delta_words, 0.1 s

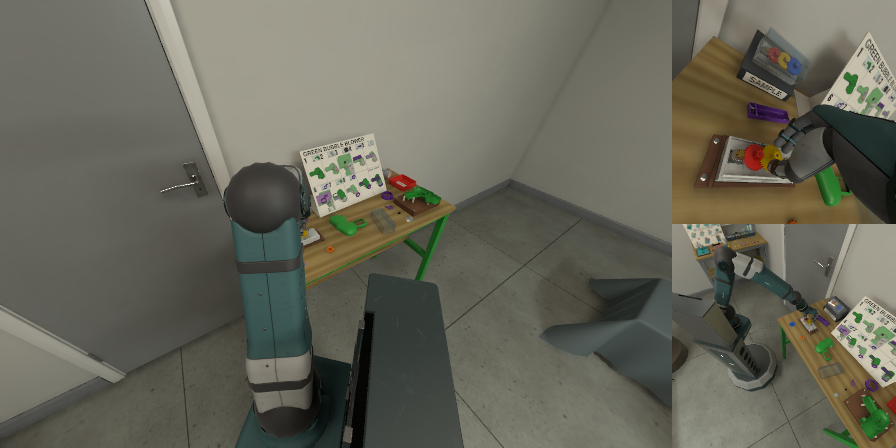R -133 576 651, 0 100 0, -6 0 100, 20, tips 15 29 124, 24 64 125, 7 65 125. Base. Head -78 40. Camera 647, 0 64 76, 100 0 0

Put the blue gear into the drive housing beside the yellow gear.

R left 1 up 16 near 20 tipaway 0t500500500i500500500m500500500 B500500500
